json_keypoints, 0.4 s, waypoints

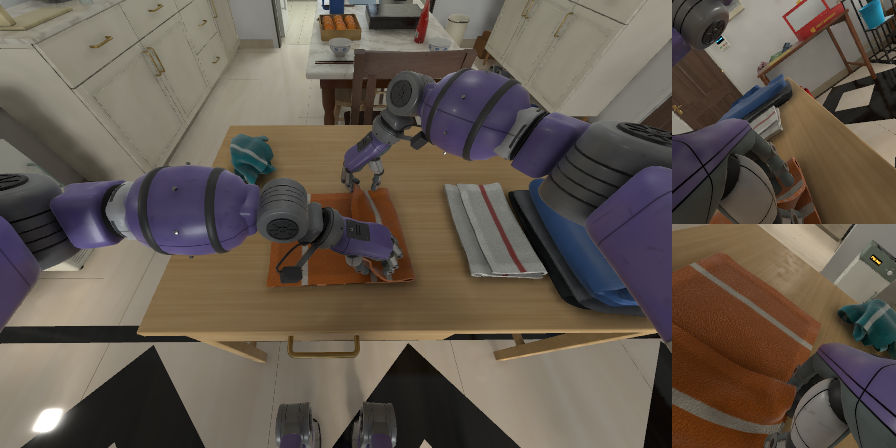R 589 -73 799, 0 -21 -98, -3 98 -21, 27, tips 15 27 125, 20 70 125, 4 67 125, -13 66 122. L 374 -76 798, 1 -24 -97, -2 97 -24, 24, tips 15 -27 125, 21 -66 125, 4 -66 125, -13 -66 121. Base. Head 0 54. Camera 182 0 1215, 58 0 -81, 0 -100 0
{"right": {"points": [588.8, -47.6, 916.5, 589.9, -95.5, 804.1, 588.6, -50.0, 794.3], "thumb": [15.3, 27.1, 124.8], "index": [20.3, 70.0, 125.1], "middle": [4.2, 67.5, 125.1], "ring": [-12.9, 65.6, 121.7]}, "left": {"points": [373.3, -47.3, 914.8, 373.7, -54.6, 793.0, 374.8, -97.5, 803.6], "thumb": [14.8, -27.0, 124.6], "index": [21.3, -66.1, 125.5], "middle": [4.0, -66.3, 125.5], "ring": [-12.8, -66.1, 121.2]}, "base": [0.0, 0.0, 0.000], "head": [0.000, 0.951]}

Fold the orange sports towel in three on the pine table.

{"right": {"points": [587.9, -54.3, 914.2, 589.2, -93.6, 796.4, 587.4, -30.1, 792.4], "thumb": [14.8, 21.2, 124.2], "index": [19.7, 77.3, 123.7], "middle": [4.4, 80.8, 124.9], "ring": [-12.9, 73.0, 121.6]}, "left": {"points": [373.1, -53.3, 914.7, 373.2, -38.7, 792.7, 374.5, -91.9, 798.0], "thumb": [14.8, -24.2, 124.6], "index": [21.2, -69.7, 125.5], "middle": [3.9, -69.8, 125.5], "ring": [-12.9, -69.9, 121.3]}, "base": [0.1, -0.2, 0.000]}
